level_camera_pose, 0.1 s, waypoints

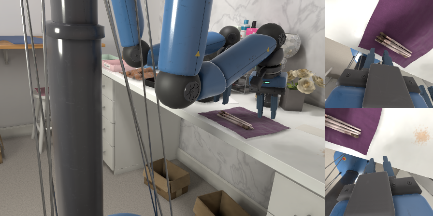R 325 274 805, 18 98 12, 88 -10 -46, 26. L 232 302 1012, 0 100 0, 78 0 -63, 26. Base. Camera 1126, 2 32 95, 100 -6 0
R581568451518598512588490454026 L558575503500600500578500437026 B500500500

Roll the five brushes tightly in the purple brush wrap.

R580570453515598510592489463026 L556575504500600500562500421026 B500499500
